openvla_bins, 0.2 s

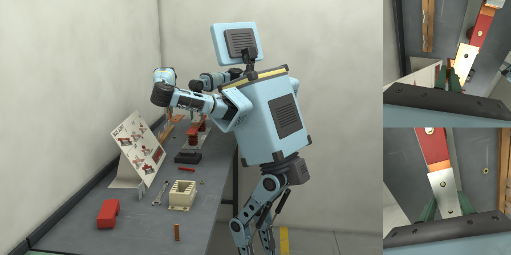R 33 -57 2199, 3 96 29, -97 -3 22, 49. L -122 -92 1967, 4 95 30, 97 4 -25, 8. Base. Camera 724, -4 -96 -29

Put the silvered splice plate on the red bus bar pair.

128 131 129 128 128 128 92 128 128 128 128 128 128 0 128 128 128
